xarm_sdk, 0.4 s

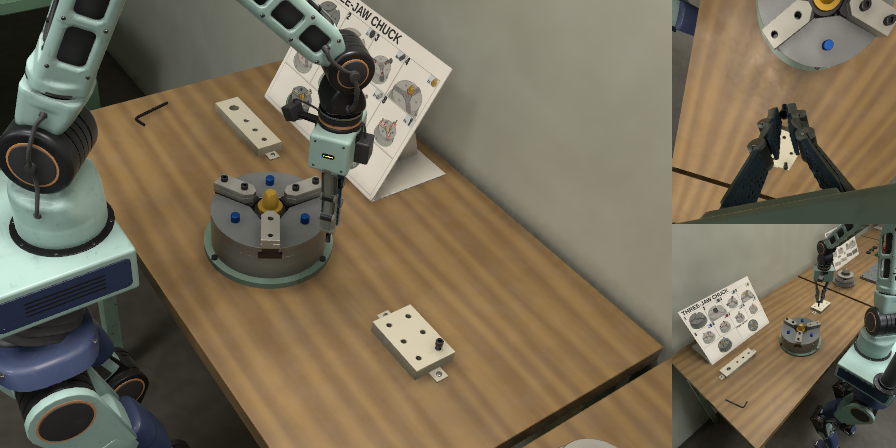R 396 -169 191, 0 0 -100, 78 63 0, 11. Base. Camera -210 -955 1049, 47 59 -66, 82 -56 8
arm.set_servo_cartesian([395.9, -168.9, 190.7, -179.8, 0.1, 128.8])
arm.set_gripper_position(66)
base.move(0.0, 0.0, 0.0)

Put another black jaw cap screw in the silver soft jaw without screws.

arm.set_servo_cartesian([374.3, -90.9, 185.0, -179.8, -0.5, 167.7])
arm.set_gripper_position(0)
base.move(-0.1, 0.1, 0.0)
